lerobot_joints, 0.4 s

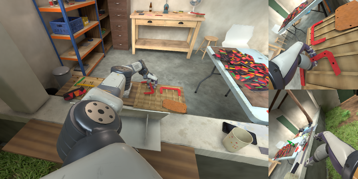R joints -8 33 24 139 -141 57 -93, 496 -313 312, 69 66 -30, 69 -72 -1, 96, tips 15 -12 123, 21 106 124, 4 106 125, -13 107 122, -28 104 102. L joints 57 57 -70 20 130 -55 -75, 554 666 23, 0 -1 -100, -96 28 0, 16, tips 15 -30 124, 23 -61 126, 7 -63 124, -9 -40 60, -21 -40 54. Torso joints 667. Base. Head 62 41. Camera 89 75 648, 35 67 -66, 89 -46 0
{"right_j1.pos": -8.5, "right_j2.pos": 32.9, "right_j3.pos": 24.0, "right_j4.pos": 138.8, "right_j5.pos": -141.4, "right_j6.pos": 57.5, "right_j7.pos": -92.5, "right_grip.pos": 100, "right_thumb_x.pos": 14.9, "right_thumb_y.pos": -12.0, "right_thumb_z.pos": 123.1, "right_index_x.pos": 21.1, "right_index_y.pos": 105.6, "right_index_z.pos": 124.2, "right_middle_x.pos": 3.9, "right_middle_y.pos": 106.3, "right_middle_z.pos": 125.3, "right_ring_x.pos": -12.6, "right_ring_y.pos": 106.7, "right_ring_z.pos": 121.6, "right_little_x.pos": -28.2, "right_little_y.pos": 104.4, "right_little_z.pos": 102.2, "left_j1.pos": 56.6, "left_j2.pos": 57.0, "left_j3.pos": -70.1, "left_j4.pos": 20.2, "left_j5.pos": 130.3, "left_j6.pos": -54.9, "left_j7.pos": -74.6, "left_grip.pos": 17, "left_thumb_x.pos": 14.9, "left_thumb_y.pos": -30.5, "left_thumb_z.pos": 124.0, "left_index_x.pos": 23.3, "left_index_y.pos": -60.9, "left_index_z.pos": 125.5, "left_middle_x.pos": 6.7, "left_middle_y.pos": -62.8, "left_middle_z.pos": 124.5, "left_ring_x.pos": -9.5, "left_ring_y.pos": -40.3, "left_ring_z.pos": 59.8, "left_little_x.pos": -21.0, "left_little_y.pos": -40.2, "left_little_z.pos": 54.3, "t1.pos": 667.0, "forward.pos": 0.0, "left.pos": 0.0, "turn_left.pos": 0.0, "pan.pos": 62.5, "tilt.pos": 41.4}

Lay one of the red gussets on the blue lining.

{"right_j1.pos": -8.6, "right_j2.pos": 32.9, "right_j3.pos": 24.2, "right_j4.pos": 138.9, "right_j5.pos": -141.3, "right_j6.pos": 57.5, "right_j7.pos": -92.5, "right_grip.pos": 100, "right_thumb_x.pos": 14.9, "right_thumb_y.pos": -12.0, "right_thumb_z.pos": 123.1, "right_index_x.pos": 21.1, "right_index_y.pos": 105.6, "right_index_z.pos": 124.3, "right_middle_x.pos": 3.9, "right_middle_y.pos": 106.3, "right_middle_z.pos": 125.3, "right_ring_x.pos": -12.6, "right_ring_y.pos": 106.7, "right_ring_z.pos": 121.6, "right_little_x.pos": -28.2, "right_little_y.pos": 104.3, "right_little_z.pos": 102.2, "left_j1.pos": 57.5, "left_j2.pos": 66.7, "left_j3.pos": -77.3, "left_j4.pos": 35.7, "left_j5.pos": 132.6, "left_j6.pos": -48.1, "left_j7.pos": -64.5, "left_grip.pos": 2, "left_thumb_x.pos": 15.9, "left_thumb_y.pos": -37.7, "left_thumb_z.pos": 122.3, "left_index_x.pos": 22.5, "left_index_y.pos": -55.8, "left_index_z.pos": 124.1, "left_middle_x.pos": 6.6, "left_middle_y.pos": -60.9, "left_middle_z.pos": 123.7, "left_ring_x.pos": -9.5, "left_ring_y.pos": -41.3, "left_ring_z.pos": 56.8, "left_little_x.pos": -20.9, "left_little_y.pos": -40.1, "left_little_z.pos": 53.2, "t1.pos": 667.0, "forward.pos": -0.2, "left.pos": 0.1, "turn_left.pos": 0.0, "pan.pos": 62.5, "tilt.pos": 41.4}
